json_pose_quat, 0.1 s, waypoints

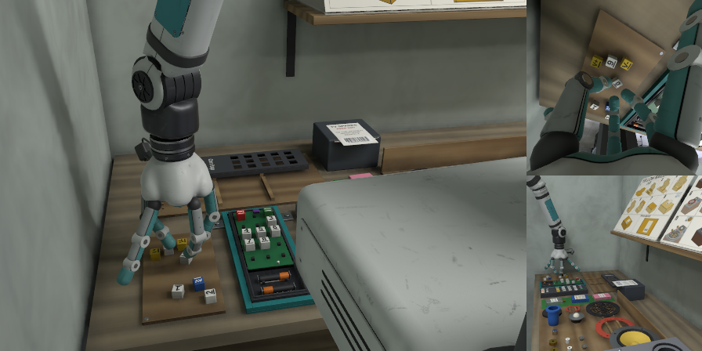R 479 287 865, 0 0 -100, -50 -87 0, 23, tips 0 -19 146, 113 -37 129, 11 16 147, -12 16 147, -108 -35 133. Base. Camera -133 320 1289, 86 -23 -46, -25 -97 0
{"arm": {"position": [0.479, 0.287, 0.865], "rotation": [0.000, -0.966, 0.257, 0.002], "gripper": 0.023, "thumb": [0.000, -0.019, 0.146], "index": [0.113, -0.037, 0.129], "middle": [0.011, 0.016, 0.147], "ring": [-0.012, 0.016, 0.147], "little": [-0.108, -0.035, 0.133]}, "base": [0.000, 0.000, 0.000]}

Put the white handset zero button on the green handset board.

{"arm": {"position": [0.481, 0.281, 0.851], "rotation": [0.000, -0.962, 0.274, 0.002], "gripper": 0.024, "thumb": [0.000, -0.020, 0.147], "index": [0.114, -0.037, 0.129], "middle": [0.011, 0.015, 0.147], "ring": [-0.011, 0.015, 0.147], "little": [-0.112, -0.036, 0.129]}}
